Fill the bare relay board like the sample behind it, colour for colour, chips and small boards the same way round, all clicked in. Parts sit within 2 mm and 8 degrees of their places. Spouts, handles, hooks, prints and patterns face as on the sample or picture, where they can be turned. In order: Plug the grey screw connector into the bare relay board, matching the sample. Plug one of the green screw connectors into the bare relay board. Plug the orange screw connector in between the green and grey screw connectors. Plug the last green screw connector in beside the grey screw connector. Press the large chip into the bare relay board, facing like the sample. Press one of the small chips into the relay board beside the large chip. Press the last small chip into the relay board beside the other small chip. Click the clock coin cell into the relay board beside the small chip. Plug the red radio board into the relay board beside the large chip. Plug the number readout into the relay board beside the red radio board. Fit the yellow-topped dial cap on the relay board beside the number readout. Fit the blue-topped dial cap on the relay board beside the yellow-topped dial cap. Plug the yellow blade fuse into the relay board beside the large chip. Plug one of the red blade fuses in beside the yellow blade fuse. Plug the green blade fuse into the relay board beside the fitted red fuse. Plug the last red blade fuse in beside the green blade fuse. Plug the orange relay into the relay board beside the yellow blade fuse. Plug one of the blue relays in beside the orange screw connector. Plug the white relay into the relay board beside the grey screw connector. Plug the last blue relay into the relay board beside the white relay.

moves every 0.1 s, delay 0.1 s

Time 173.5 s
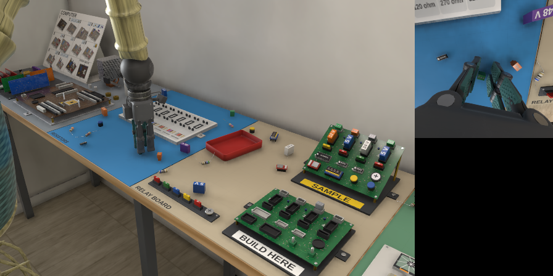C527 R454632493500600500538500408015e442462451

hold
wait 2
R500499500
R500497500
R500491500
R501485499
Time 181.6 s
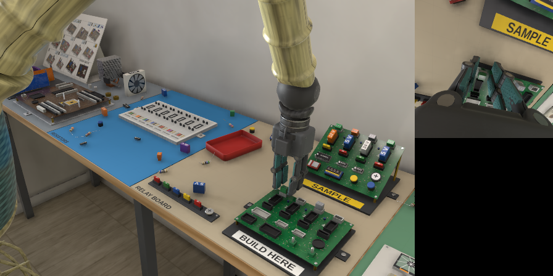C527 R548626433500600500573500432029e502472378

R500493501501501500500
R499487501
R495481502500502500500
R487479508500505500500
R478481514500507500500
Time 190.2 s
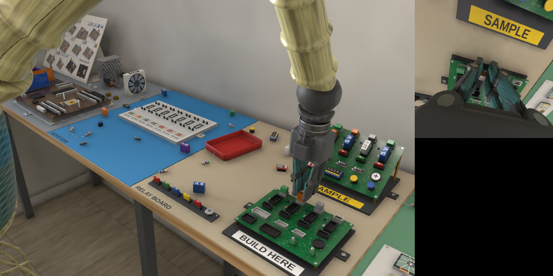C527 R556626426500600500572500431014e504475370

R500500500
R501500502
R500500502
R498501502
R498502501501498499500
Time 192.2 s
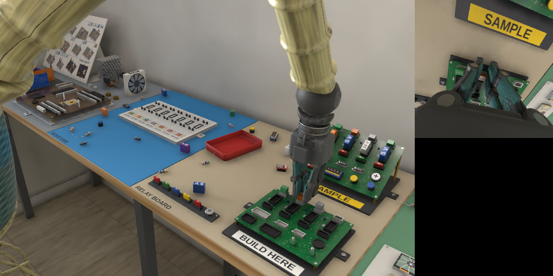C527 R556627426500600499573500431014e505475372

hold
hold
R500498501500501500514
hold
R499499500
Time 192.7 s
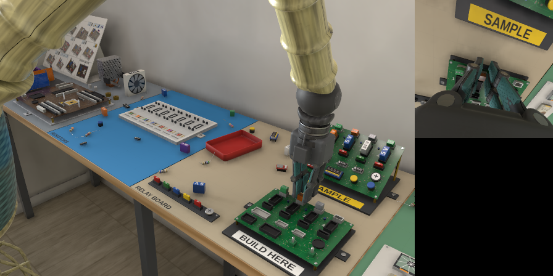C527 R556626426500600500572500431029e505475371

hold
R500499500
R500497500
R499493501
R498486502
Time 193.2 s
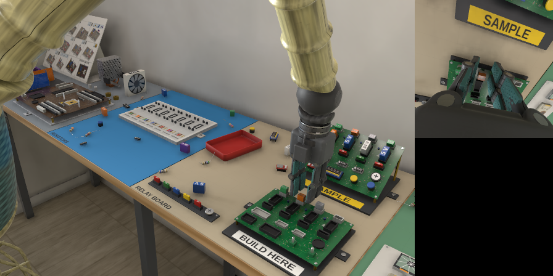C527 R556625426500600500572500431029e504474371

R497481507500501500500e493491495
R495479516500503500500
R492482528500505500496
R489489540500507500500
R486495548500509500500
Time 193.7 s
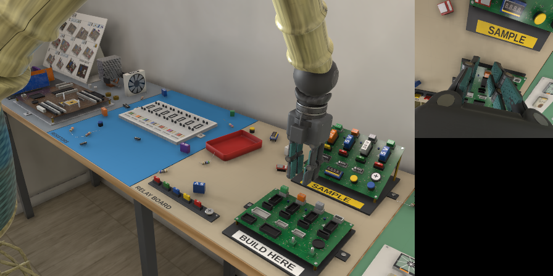C527 R553616435500600500568500427025e499469377

R485498552500510500500
R484500553500510500500e493502543
R484500555501510500500
R484500555501510500500
R485500554501509500500
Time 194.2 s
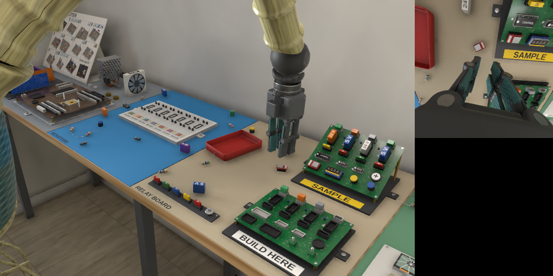C527 R546615464500600500553500415025e495470402

R484500554500509500500
R484499554500510500500
R485500554501510500500e488510539
R485501554501510500500e488512537
R485502553501510500500e486513538
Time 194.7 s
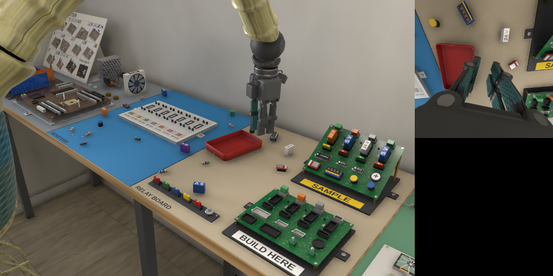C527 R537615497500600500534500406025e487475426

R484502554501510500500e485515538
R484503554500510500500e485517538
R484504554500510500500
R485505554501510500500
R484506553501510500500
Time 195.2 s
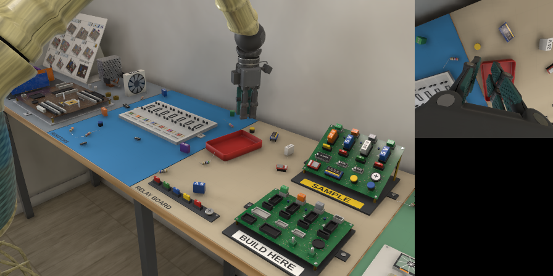C527 R529617527500600499515499401025e479485448

R485506553501510499500
R485507553501509499500
R486509548501508500500
R488511540500508500500
R492511530500506500500
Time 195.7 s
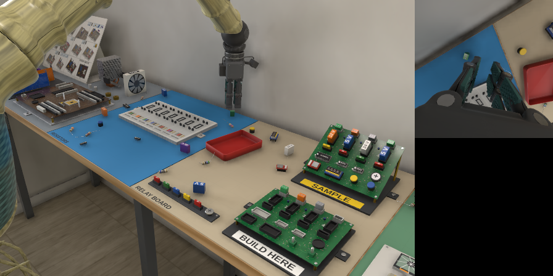C527 R522621552500600500500500400025e470501466

R495509518501503499500
R498507508501502499500
R500504502
R500502501
hold
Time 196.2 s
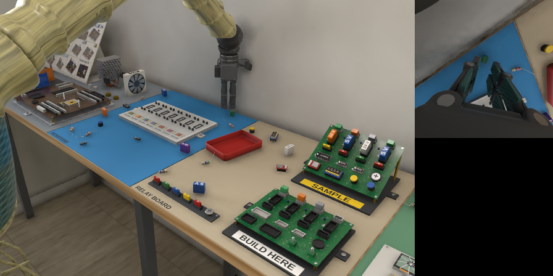C527 R520625559500600500494500400025e468506470

hold
hold
R500500499
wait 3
R500501500
R500503501
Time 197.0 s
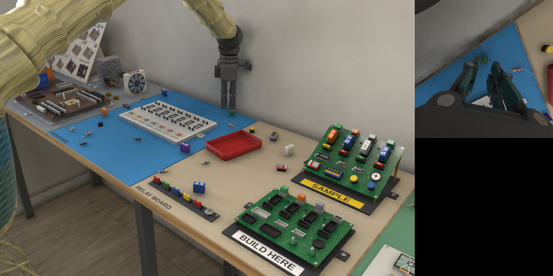C527 R520625559500600500495500400025e468506470

R500508501
R500511501500501500500e505508500
R500512501e505508500
R500511500e503507501
R500507500e501505501
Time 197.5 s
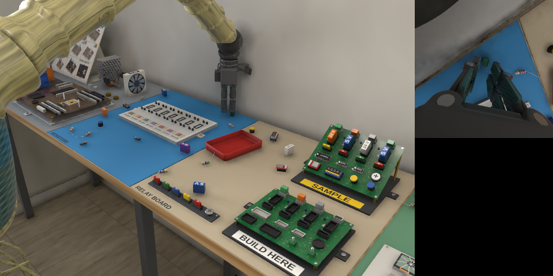C527 R520631559500600500494500400025e470510470

R500503500e500502501
hold
hold
R499500500500500500482
hold
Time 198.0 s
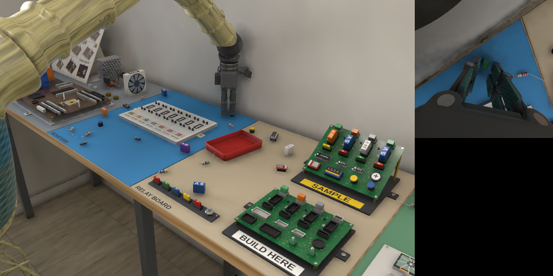C527 R520632559500600500494500400025e470511470

hold
hold
hold
hold
R500498500
R500496499
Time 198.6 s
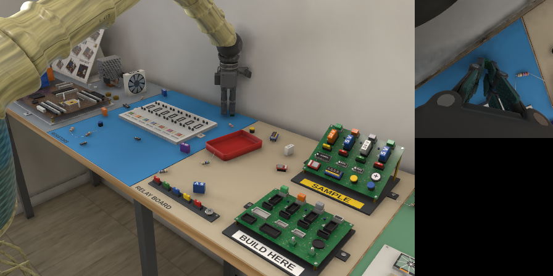C527 R520632559500600500494500400011e470511470

R500490499
R501483498500499500500
R503478492500496500500
R505476484500493500500
R510478473500488501500
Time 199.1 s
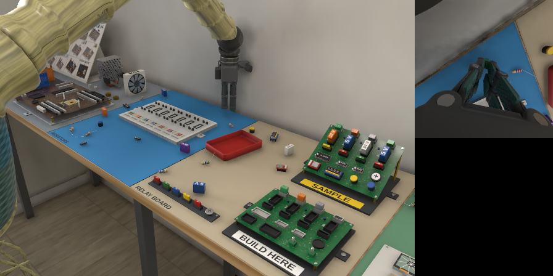C527 R521624557501600500498500400011e470502466

R513483463500483501500
R516488454500480500500
R518491450499478500500
R518492448499476500500
R518493448499476500500e526480456
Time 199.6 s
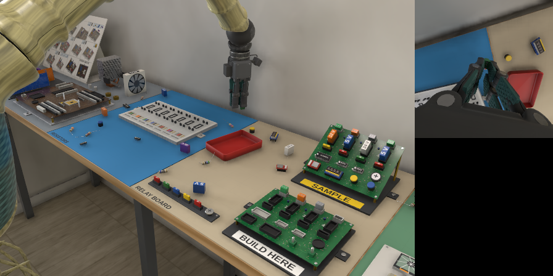C527 R530616531501600501538500407011e481487447

R519493448499476500500
R519493447499476500500
R518492448500477500500
R518492448500477500500
R519493447499476500500
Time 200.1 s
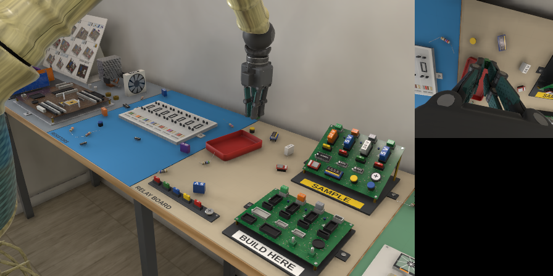C527 R540612502501600501575500433011e493478421

R519494447499476500500
R518493448499476500500e520496446
R518493448499476500500
R519494447499477500500
R519497448499477500500
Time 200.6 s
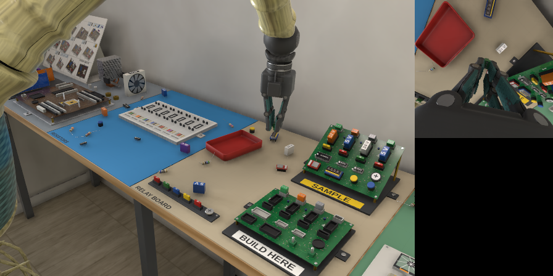C527 R549609476500600501595500470011e503476391

R518500448499476500500
R518503447499476500500e513511445
R518505447500477500500
R519506448500477500500
R518507448499476500500
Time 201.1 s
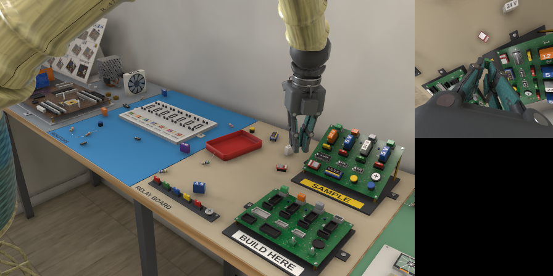C527 R559611446500600501599500514011e509481361

R518507448499476500500
R518506448499476500500e504519448
R518506448499477499500e502520449
R517509452500479499500
R514510458499481500500
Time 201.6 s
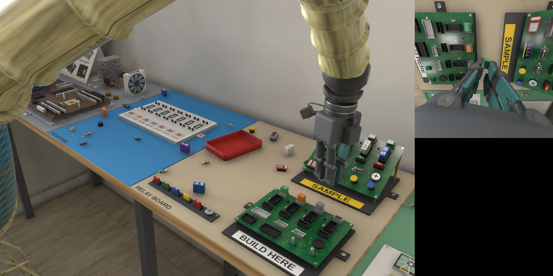C527 R568615417500600501583500556011e510492333

R510511469499485500500
R507514479499490500500
R504513489499495499500
R501510496500498499500
R499506500
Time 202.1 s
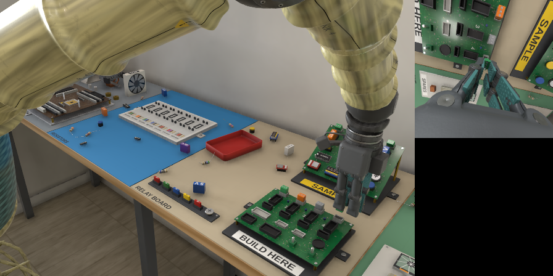C527 R573622404500600500569500572011e511498326

R499502500500500500500
hold
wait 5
R499500501
R499499501
R499499501
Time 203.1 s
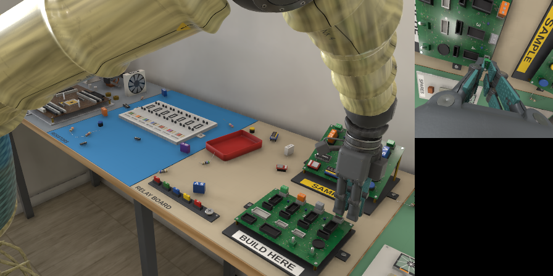C527 R573623404500600500569500572011e511498326

hold
hold
R500501501
R500503501
R500503501
R499502500e501504498
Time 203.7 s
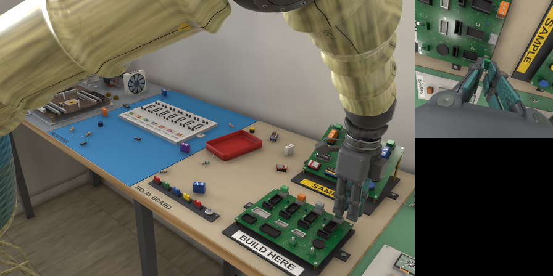C527 R573624405500600500569500572011e512498327

R499502500
R499503500
R501502501
hold
R500502502
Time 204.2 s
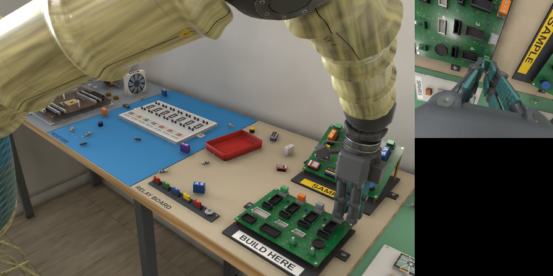C527 R573625405499600500569500572011e512500327

R498502502
R498502501
R499503499
R499504500500498500500
R500506501500496500500
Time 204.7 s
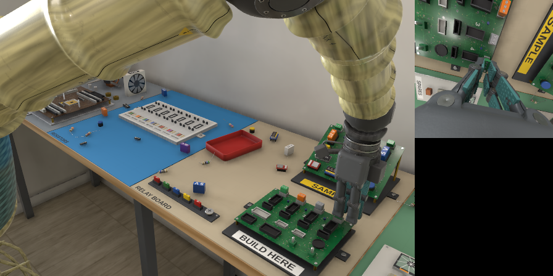C527 R573625404500600500569500572011e512500327

hold
hold
R499508501500502500500
R499514501500503500500
R499516501500503500500
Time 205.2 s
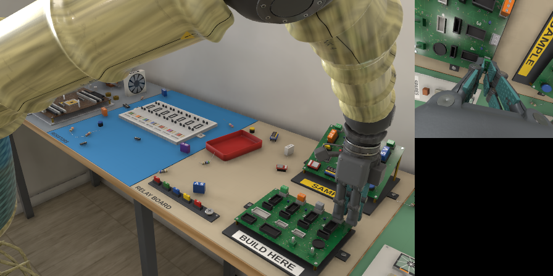C527 R573627405500600500568500573011e513500327

hold
R499509500
R499503500
R499500501
R499497501
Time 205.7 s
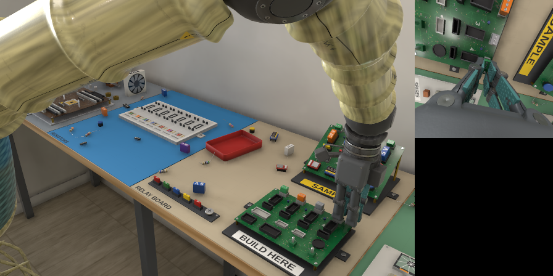C527 R573627405499600500569500573011e513500327

hold
hold
R499499500500500500500
hold
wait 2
R499499500500500500514
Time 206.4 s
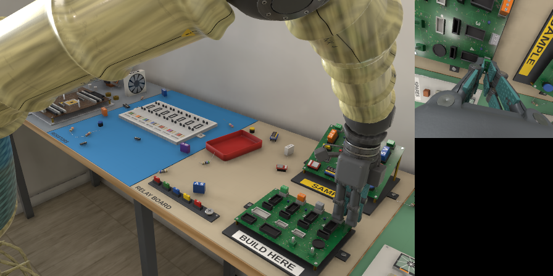C527 R573627405500600500568500573011e512500327

hold
hold
hold
R500499501
R500497501500501500500
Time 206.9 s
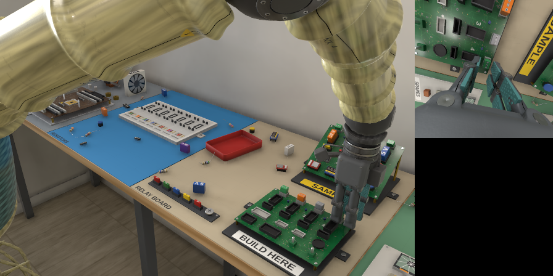C527 R573626404499600500569500573025e512500327

R499494501
R498489502
R496485504
R492482510
R490483512e496493501
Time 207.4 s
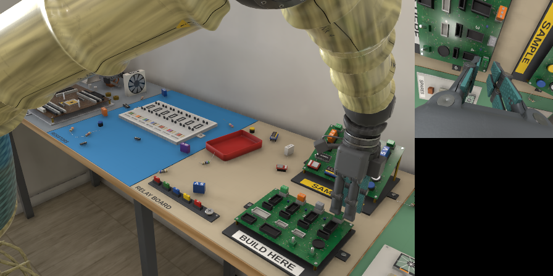C527 R571620407500600501569500572025e511496327

R493490508e499503494
Re502513488
R500501499500501500500e503516486
R498500503500501500504e502510493
R485493518e500493509
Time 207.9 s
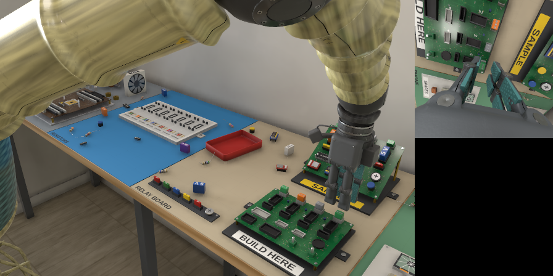C527 R569618409500600500570500572025e511501323

R472488533e499482521
R463490544500501500500e500480530
R458495550500502500500e502482536
R456497552500502500500e502483540
R457498551500502500500e501484542
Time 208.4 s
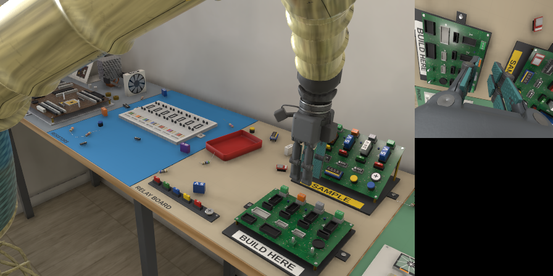C527 R548614435500600500572500570029e511490340

R458500550e500486545
R457500551501502501500e499487547
R455500553e498488549
R456499553500502500500e495488552
R456500552e493491552
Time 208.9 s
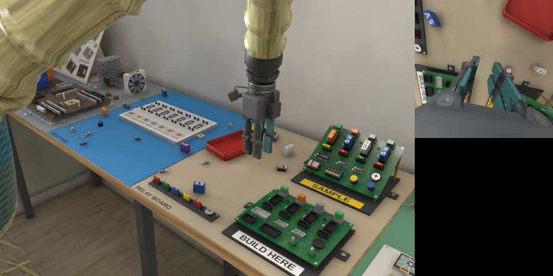C527 R524614463500600499574500567029e510482368

R457501551501502501500
R457501551
R456500552501501500500e488495553
R456501552501502500500e486498552
R457501552e484500552
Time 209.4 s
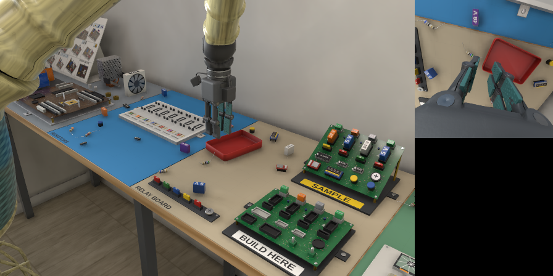C527 R501615491500600500576500565029e503479398

R458501552501502501500e482501551
R457500552e480503550
R457500552501502500500e479505549
R457501551e477506548
R457501551501502500500e475508547
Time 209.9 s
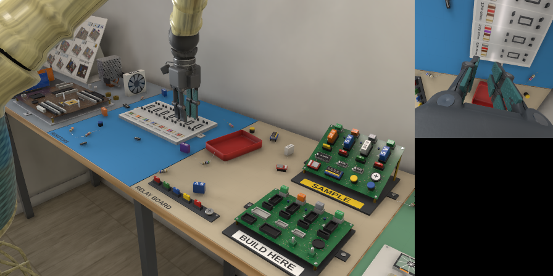C527 R478615520500600500578500562029e492480427

R457501551e474510546
R456501551500501501500e473512545
R457501551500502500500e472514543
R457502551501502500500
R457501551501502500500e475520539
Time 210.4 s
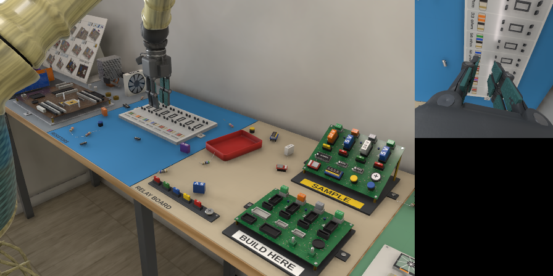C527 R454616549500600499580500560029e476487452

R457501551e475524538
R458501551501502500500e470523537
R458501551e465523537
R458501551501501500500e463525536
R460503548501502500500e469531532
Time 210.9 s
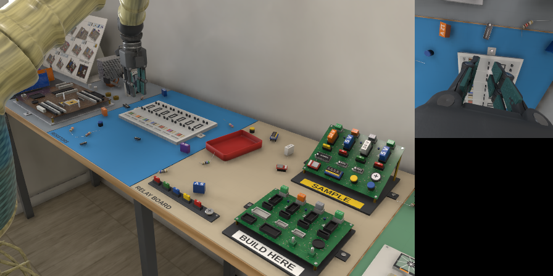C527 R430617577500600499582501557029e459501473

R464504543e479538528
R472505535501501500500e489540521
R480506526e495537515
R489507516501501500500e499527509
R495506509e500517505
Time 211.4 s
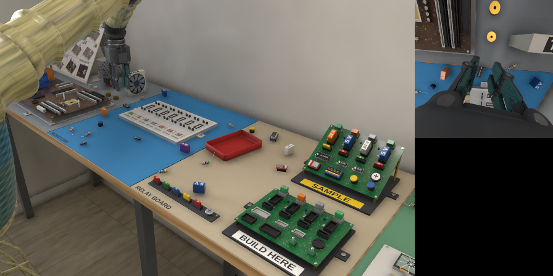C527 R418620592500600499583501555029e452521484

R498503504
R500502500
hold
hold
R500500500
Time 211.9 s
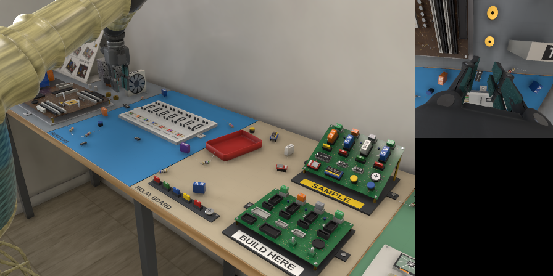C527 R418621592500600500583500556029e452523485

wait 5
R500500499
hold
hold
R500500500500500500496
R500500499
R501501498
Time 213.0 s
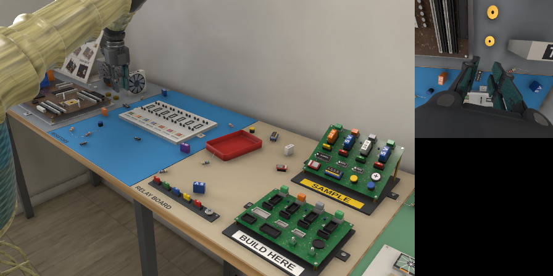C527 R418621592500600500583500556025e452523484

R504504494
R506507490
R509510486
R510512483
R510513484
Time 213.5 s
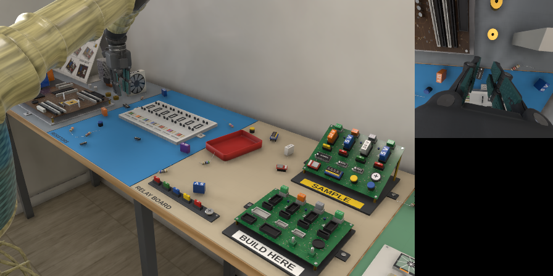C527 R421625587500600500583500556025e457521481

R508514487e513503494
R505514492
R502514496500499500500
R501512499
R499509500
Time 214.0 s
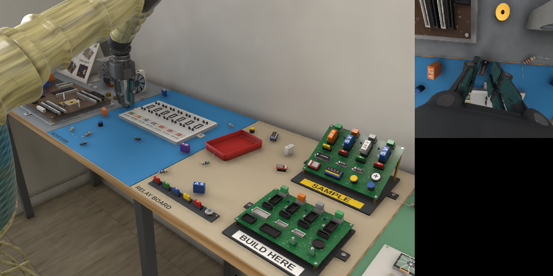C527 R424633582500600500583500556025e461523480

R500505500
hold
hold
R500500500500500500483
hold
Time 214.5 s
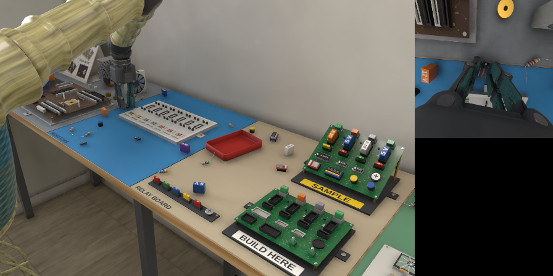C527 R424635582500600500583500556025e461524481

hold
hold
hold
hold
R499498500
R499496499
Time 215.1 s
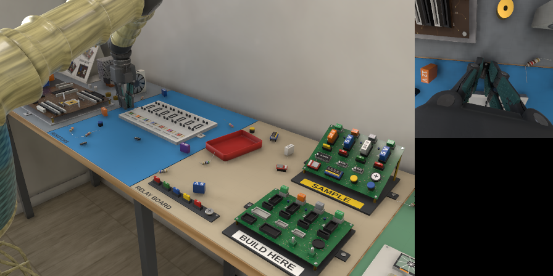C527 R424634582500600500583500556014e461524481

R500491499
R502485498
R504480494
R507478488e512483488
R513478479e520479481
